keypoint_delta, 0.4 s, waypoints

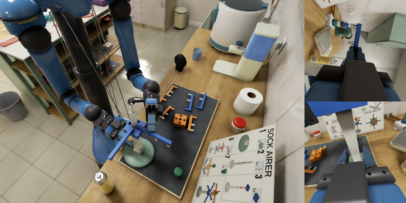R -87 685 356, 84 26 -47, -49 0 -87, 45. L -4 551 322, 1 0 -100, 1 -100 0, 13. Base. Camera 1832, 0 76 65, 100 0 0

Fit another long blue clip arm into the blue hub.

R482494511 L502499535505488499503518500 B500500500
